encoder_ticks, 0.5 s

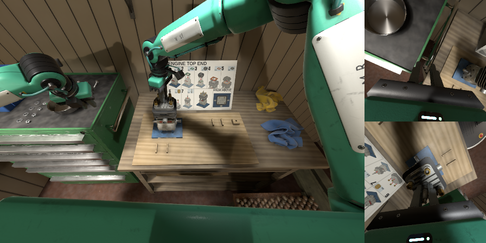R joints 124 -10 -133 76 -39 61 168, 593 108 245, 0 0 -100, -94 34 0, 15. L joints 103 78 -97 127 -107 84 69, 512 400 265, 39 13 -91, 33 -94 0, 23. Torso joints 655. Base. Head 2 50. Camera 132 6 641, 63 2 -77, 4 -100 0
3458,1938,536,2918,1607,2739,3959,15,3222,2935,944,3495,832,3004,2833,23,655,0,0,2048,2075,2621

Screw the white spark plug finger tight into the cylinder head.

3456,1938,537,2917,1606,2740,3953,26,3222,2935,944,3495,832,3003,2833,23,655,0,0,2048,2075,2620
